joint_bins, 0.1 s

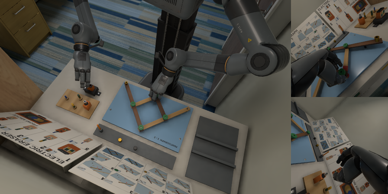R joints 18 62 -56 116 -9 -21 47, 533 -110 991, 46 11 -88, 58 72 39, 30, tips 17 23 123, 26 70 124, 6 70 124, -13 40 67. L joints 50 68 -119 132 -15 -70 124, 335 159 887, 0 -1 -100, -100 -5 1, 29, tips 17 -24 124, 26 -69 124, 6 -70 125, -13 -40 67. Torso joints 796. Base. Camera 748 364 1696, -40 -26 -88, -58 81 3

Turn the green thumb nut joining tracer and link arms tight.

128 128 128 129 128 127 128 81 128 128 128 128 128 128 128 128 128 128 128 128 116 114 145 126 151 97 151 78 128 128 128 128 128 128 128 128 128 128 128 128 128 128 128 128
